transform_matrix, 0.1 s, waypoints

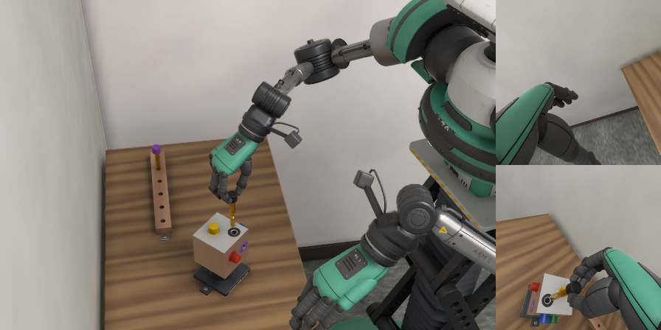R 493 -141 1094, 1 0 -100, 97 24 1, 13, tips 15 34 124, 24 63 125, 6 61 125, -10 42 56, -22 42 51. L 486 295 1241, 0 -1 -100, -100 -5 1, 96, tips 15 12 123, 21 -106 124, 4 -106 125, -13 -107 122, -28 -104 102. Base. Camera 819 812 2076, -26 -70 -67, -94 35 1
right matrix: -0.243 0.970 0.007 0.493 0.970 0.243 -0.002 -0.141 -0.003 0.007 -1.000 1.094; gripper: 0.013; thumb: 0.015 0.034 0.124; index: 0.024 0.063 0.125; middle: 0.006 0.061 0.125; ring: -0.010 0.042 0.056; little: -0.022 0.042 0.051
left matrix: 0.054 -0.999 -0.005 0.486 -0.999 -0.054 -0.006 0.295 0.006 0.005 -1.000 1.241; gripper: 0.096; thumb: 0.015 0.012 0.123; index: 0.021 -0.106 0.124; middle: 0.004 -0.106 0.125; ring: -0.013 -0.107 0.122; little: -0.028 -0.104 0.102
base: 0.000 0.000 0.000

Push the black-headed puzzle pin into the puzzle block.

right matrix: -0.242 0.970 0.008 0.491 0.970 0.242 -0.001 -0.142 -0.003 0.007 -1.000 1.088; gripper: 0.000; thumb: 0.017 0.053 0.118; index: 0.022 0.053 0.122; middle: 0.005 0.053 0.121; ring: -0.010 0.041 0.057
left matrix: 0.054 -0.999 -0.005 0.486 -0.999 -0.054 -0.006 0.296 0.006 0.005 -1.000 1.240
